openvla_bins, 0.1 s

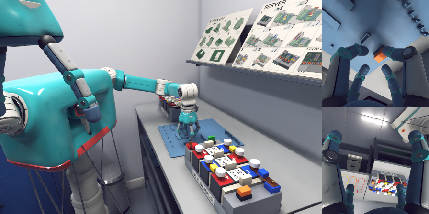R -145 4 220, 6 94 33, 27 -33 90, 126, tips 0 -73 123, 72 0 123, 0 72 123, -72 0 123. L 129 135 851, 7 94 33, 98 -13 16, 36, tips 0 25 123, 25 0 123, 0 -25 123, -25 0 123. Base. Camera 1341, -7 -94 -32

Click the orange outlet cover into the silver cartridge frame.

128 128 128 128 128 128 255 128 128 128 128 128 128 128 128 128 128 128 128 128 132 125 128 128 128 73 128 128 128 128 128 128 128 128 128 128 128 128 128 128 128
